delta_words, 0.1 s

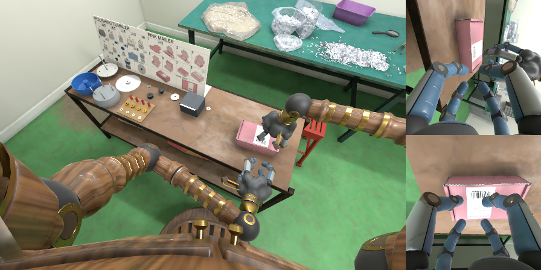R 325 730 445, 2 98 19, -42 -17 89, 61, tips 0 -43 180, 38 0 179, 0 38 179, -38 0 179. L 231 714 274, 37 42 83, -52 -65 56, 39, tips 0 30 179, 29 0 179, 0 -29 179, -29 0 178. Base. Camera 856, 0 85 52, 100 0 0

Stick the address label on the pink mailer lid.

R right 50 up 16 near 17 tipnear 1 tipleft 8 close 1t500503499i501500500m500501500r498500500 L left 17 up 5 away 5 tipaway 0 open 11t500505500i506499500m500494500r494500500 B500500500
